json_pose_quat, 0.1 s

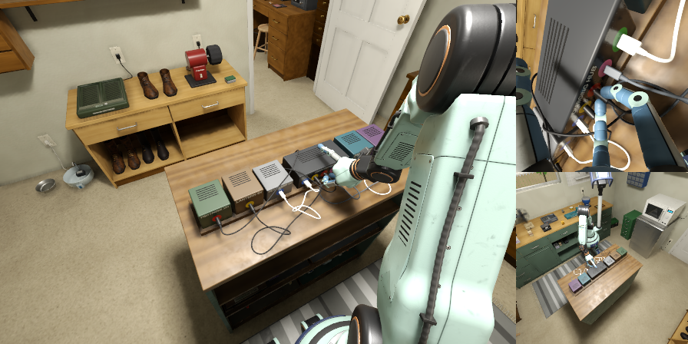R 409 -267 919, 59 1 -80, -80 5 -59, 69, tips 0 -107 132, 12 -1 144, -9 2 144. Base. Camera 42 176 1527, 60 -28 -75, -43 -90 0
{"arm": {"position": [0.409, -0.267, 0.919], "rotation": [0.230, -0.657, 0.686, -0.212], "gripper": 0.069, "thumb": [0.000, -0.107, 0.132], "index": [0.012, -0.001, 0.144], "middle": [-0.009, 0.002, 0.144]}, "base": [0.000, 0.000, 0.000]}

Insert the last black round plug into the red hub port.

{"arm": {"position": [0.414, -0.266, 0.919], "rotation": [0.232, -0.658, 0.684, -0.212], "gripper": 0.054, "thumb": [0.000, -0.106, 0.133], "index": [-0.006, -0.003, 0.135], "middle": [0.007, -0.004, 0.134]}}
